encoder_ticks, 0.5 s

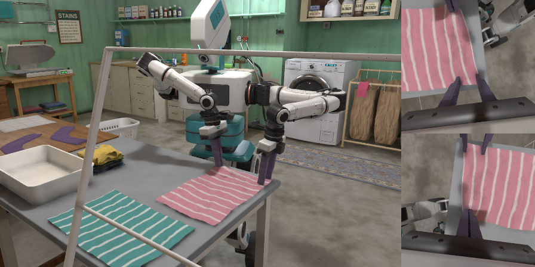R joints 120 -6 -114 99 -62 52 19, 339 119 36, 2 17 -99, 96 -29 -3, 2. L joints 95 73 -96 114 -82 85 -66, 389 315 20, -4 -14 -99, -96 29 0, 46. Torso joints 213. Base. Camera 1516 498 553, -89 -35 -30, -36 93 -1
3416,1985,747,3177,1340,2639,2259,2,3131,2878,954,3346,1118,3012,1292,46,213,0,0,2048

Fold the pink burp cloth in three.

3415,1984,747,3175,1341,2639,2258,3,3118,2877,948,3344,1108,2999,1290,37,213,0,0,2048
